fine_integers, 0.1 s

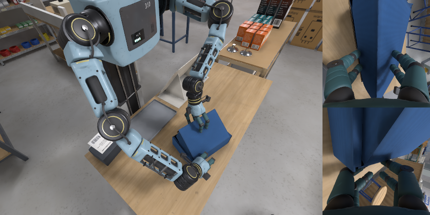R 517 -149 855, 20 72 -67, 18 65 74, 16, tips 19 -16 131, 19 16 131, -19 15 131, -19 -15 131. L 408 -29 937, 27 -12 -95, 86 -41 30, 65, tips 19 40 131, 19 -41 131, -19 -41 131, -19 41 131. Base. Camera 522 -482 1566, -39 54 -74, 85 53 -6
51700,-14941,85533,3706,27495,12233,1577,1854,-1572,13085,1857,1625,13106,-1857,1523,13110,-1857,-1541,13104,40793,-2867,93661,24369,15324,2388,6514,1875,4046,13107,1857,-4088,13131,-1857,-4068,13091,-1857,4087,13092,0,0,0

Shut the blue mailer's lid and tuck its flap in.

51633,-14862,85480,3670,27517,12253,1793,1854,-1618,13108,1857,1888,13149,-1857,1584,13075,-1857,-1550,13110,42017,-3505,92194,24912,15692,1750,4583,1875,3340,13108,1857,-3091,13131,-1857,-3070,13091,-1857,2978,13094,2,-2,3
